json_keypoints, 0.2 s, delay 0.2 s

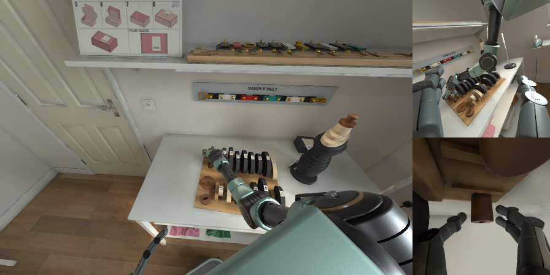R 688 -345 52, 72 -25 -65, 32 95 -1, 52, tips 0 -35 146, 12 34 147, -12 34 147. L 195 18 308, 15 -99 5, -90 -16 -40, 126, tips 0 75 145, 12 -74 147, -12 -74 147. Base. Head -26 43. Camera 126 -36 784, 66 -32 -68, -44 -90 0
{"right": {"points": [601.8, -315.1, 129.5, 676.7, -378.9, 52.0, 699.7, -310.8, 51.5], "thumb": [0.0, -35.2, 145.5], "index": [11.5, 33.8, 146.6], "middle": [-11.5, 33.8, 146.6]}, "left": {"points": [177.6, 136.5, 301.7, 129.3, 6.5, 279.2, 261.4, 29.5, 337.3], "thumb": [0.0, 75.1, 145.4], "index": [11.5, -74.1, 146.5], "middle": [-11.5, -74.1, 146.5]}, "base": [0.0, 0.0, 0.000], "head": [-0.451, 0.752]}

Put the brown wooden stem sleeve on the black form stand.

{"right": {"points": [599.2, -314.9, 125.3, 680.2, -363.2, 48.2, 693.0, -324.0, 48.2], "thumb": [0.0, -22.1, 145.6], "index": [11.5, 20.9, 146.7], "middle": [-11.5, 20.9, 146.7]}, "left": {"points": [178.2, 136.5, 301.5, 129.8, 6.5, 279.0, 261.9, 29.5, 337.1]}, "base": [0.0, -0.1, 0.000]}
